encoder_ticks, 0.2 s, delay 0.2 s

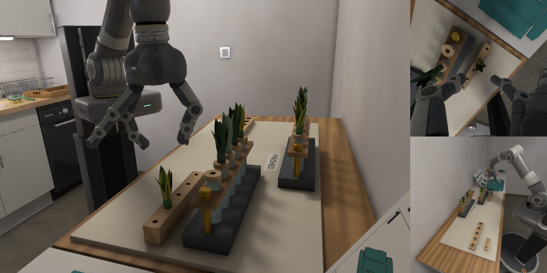R joints -7 39 -32 77 -3 84 70, 670 -147 214, -2 1 -100, -52 -86 0, 54, tips 0 -40 176, 30 125 157, 0 37 178, -30 123 159. Torso joints 811. Camera 1143 -422 380, -74 60 -30, 64 77 -5
1972,2495,1680,2929,2015,3004,2841,54,0,-40,176,30,125,157,0,37,178,-30,123,159,811

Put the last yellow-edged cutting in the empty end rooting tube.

1959,2513,1667,2977,2072,2919,2854,54,0,-40,176,30,125,157,0,37,178,-30,125,156,812
